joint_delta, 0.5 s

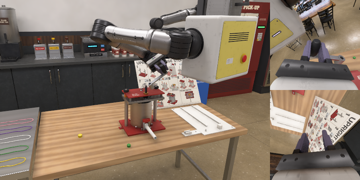R joints 115 21 -111 100 112 -76 147, 500 -51 430, 0 0 -100, 97 25 0, 42. L joints 99 32 -120 129 155 -91 30, 200 157 388, -94 25 -23, 33 76 -56, 24. Torso joints 432. Base. Camera -561 890 631, 76 -56 -33, -59 -81 1

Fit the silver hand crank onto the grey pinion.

R499500500500499501500500 L435397489321579393777487 T501 B500500500
